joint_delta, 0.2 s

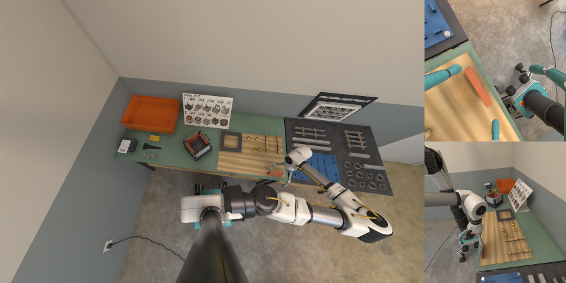R joints 82 111 -110 133 80 -80 -89, 171 -519 932, -25 4 -97, -35 93 13, 137, tips 0 -75 200, 65 38 199, -64 38 200. Torso joints 477. Base. Camera 31 -16 1977, 39 -2 -92, -7 -100 -1

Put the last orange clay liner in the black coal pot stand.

R498501496500494504502499t500500500i500500500m500500500 B500500500
